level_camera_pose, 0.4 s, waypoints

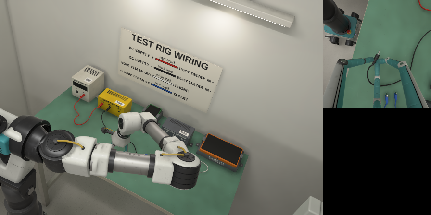R -52 1164 887, -20 97 16, 63 0 78, 4, tips 0 -17 198, 4 2 200, -4 2 198. Base. Camera 1233, 11 68 73, 99 -16 0
R487791472480597516563500578004t500500500i500500500m500500500 B500500500

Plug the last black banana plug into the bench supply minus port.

R458784497490596526593500538016t500517495i476487488m520488490
